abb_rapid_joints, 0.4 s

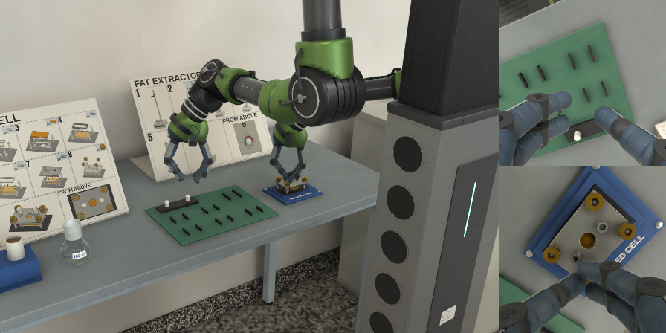R joints -33 -12 87 13 -37 161, 366 -18 63, 0 0 -100, -71 -70 0, 0, tips 0 -6 144, 12 4 144, -12 9 146. L joints 0 -20 107 -38 -70 -109, 362 285 139, 0 0 -100, 45 89 0, 20, tips 0 19 145, 12 -18 147, -12 -18 147. Torso joints 803. Base. Camera -678 854 681, 75 -53 -40, -57 -82 2
T_ROB_R: MoveAbsJ [-33.0,-11.9,87.1,12.7,-36.6,160.8], vmax, fine, tool0;
T_ROB_R: g_MoveTo 0.0;
T_ROB_R: Set_thumb [0.0,-5.7,143.6];
T_ROB_R: Set_index [11.5,3.7,144.0];
T_ROB_R: Set_middle [-11.5,8.6,146.5];
T_ROB_L: MoveAbsJ [0.0,-19.8,106.6,-37.8,-70.5,-108.8], vmax, fine, tool0;
T_ROB_L: g_MoveTo 19.6;
T_ROB_L: Set_thumb [0.0,18.8,145.4];
T_ROB_L: Set_index [11.5,-17.9,146.6];
T_ROB_L: Set_middle [-11.5,-17.8,146.5];
Set_torso [803.3];
Set_base [0.0,0.0,0.0];

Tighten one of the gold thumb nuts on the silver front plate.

T_ROB_R: MoveAbsJ [-28.1,-10.2,86.2,31.6,-46.8,127.6], vmax, fine, tool0;
T_ROB_R: g_MoveTo 16.0;
T_ROB_R: Set_thumb [0.0,-17.1,145.6];
T_ROB_R: Set_index [11.5,15.9,146.8];
T_ROB_R: Set_middle [-11.5,16.5,146.6];
T_ROB_L: g_MoveTo 19.4;
T_ROB_L: Set_thumb [0.0,18.9,145.4];
T_ROB_L: Set_index [11.5,-17.2,146.3];
T_ROB_L: Set_middle [-11.5,-17.9,146.5];
Set_base [0.0,0.1,0.0];
